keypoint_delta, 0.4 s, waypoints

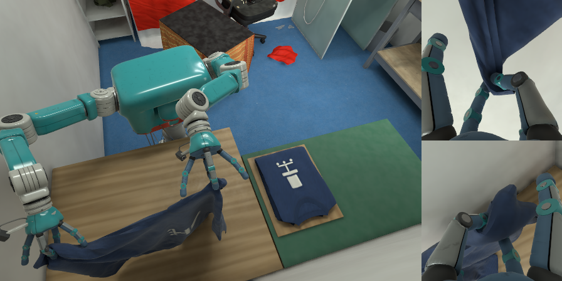R -423 714 62, 22 62 -75, -18 79 59, 2, tips 0 -9 123, 77 0 122, 0 7 125, -75 0 121. L 10 537 193, 28 20 -94, -5 98 20, 0, tips 0 7 121, 76 0 121, 0 -5 125, -76 0 122. Base. Camera 1132, 0 86 50, 100 0 0

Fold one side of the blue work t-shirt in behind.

R500502500498503503500496497t500530475i499500500m500457450r500500500 L501500500501500500502500500t500472476i500500500m500542450r500500500 B500500500
